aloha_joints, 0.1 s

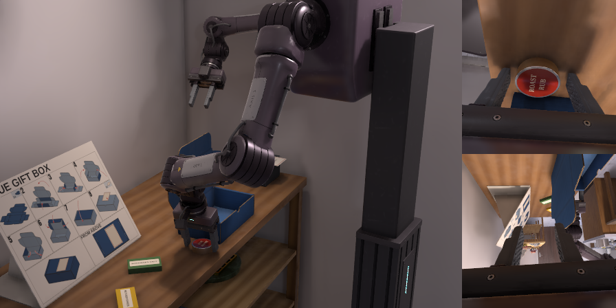R joints 75 25 -82 40 -83 40 -4, 574 -119 1100, -20 73 -65, -96 -27 -1, 40. L joints -7 35 -23 90 -54 -38 0, 335 197 819, 5 -27 -96, 98 18 0, 72. Torso joints 927. Base. Camera -599 1415 1642, 53 -77 -35, -82 -57 0
[-0.117, 0.616, -0.406, 1.563, -0.947, -0.661, 0.004, 0.65, 1.314, 0.441, -1.429, 0.697, -1.453, 0.694, -0.067, 0.37, 0.927, 0.000, 0.000, 0.000]

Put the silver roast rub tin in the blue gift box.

[-0.117, 0.616, -0.406, 1.564, -0.948, -0.661, 0.005, 0.63, 1.314, 0.441, -1.429, 0.697, -1.453, 0.694, -0.067, 0.37, 0.927, 0.000, 0.000, 0.000]
